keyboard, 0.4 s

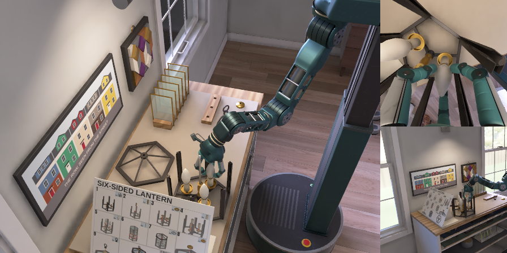R 44 1145 884, -4 100 -4, 96 5 28, 32, tips 0 -24 153, 21 12 153, -22 13 153. Base. Camera 2116, -2 71 70, 100 3 0

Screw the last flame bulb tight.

> d1 f1 k1 e21 l1 x17 thumb 0 6 -4 index -8 -4 -4 middle 8 -5 -5
